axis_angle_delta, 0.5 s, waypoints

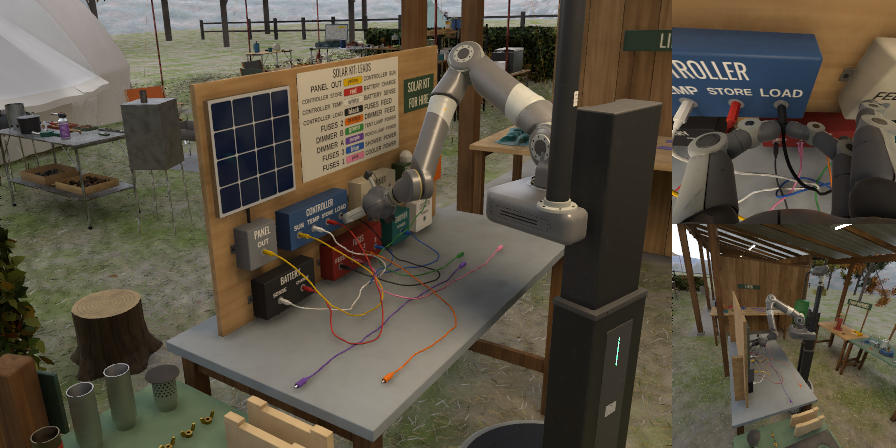R 579 291 221, 83 25 -50, 28 -96 0, 5, tips 0 -16 158, 30 105 172, 0 12 162, -30 94 177. Base. Camera -923 1364 851, 78 -53 -33, -57 -82 -4

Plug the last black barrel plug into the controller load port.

position: 1.3 0.4 0.1; rotation: 0.21 -0.98 0.05 3.1; gripper: 0.0; thumb: 0.0 1.9 -1.3; index: 0.0 0.2 -0.2; middle: 0.0 -3.1 -2.5; ring: 0.0 0.0 0.0
base: 0.0 0.0 0.0
